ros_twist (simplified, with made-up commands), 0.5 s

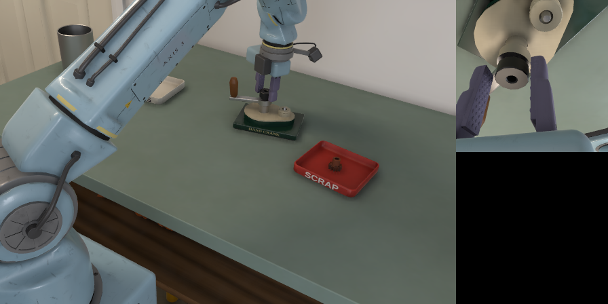R 654 -58 79, 0 0 -100, -45 -89 0, 38. Base. Camera -187 -410 527, 73 39 -55, 50 -86 6

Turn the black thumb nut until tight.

twist: {linear: {x: 0.007, y: -0.001, z: -0.002}, angular: {x: 0.00, y: 0.00, z: 0.57}}
gripper: {position: 0.038}
cmd_vel: {linear: {x: 0.000, y: 0.000}, angular: {z: 0.000}}
